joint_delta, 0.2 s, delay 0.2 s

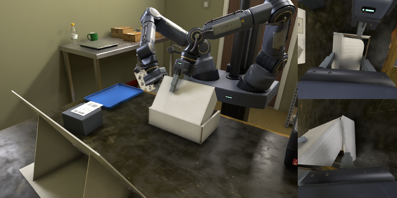R joints 33 46 47 94 -26 44 17, 534 -120 83, 15 55 -82, 3 -83 -55, 0. L joints -14 45 27 84 -51 54 -29, 549 -33 145, 34 -12 -93, -94 -7 -33, 80. Torso joints 539. Base. Camera 1313 444 515, -70 -58 -42, -63 77 -1

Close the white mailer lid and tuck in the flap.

R494503490501491494505500 L515514517481536529465489 T499 B500500500
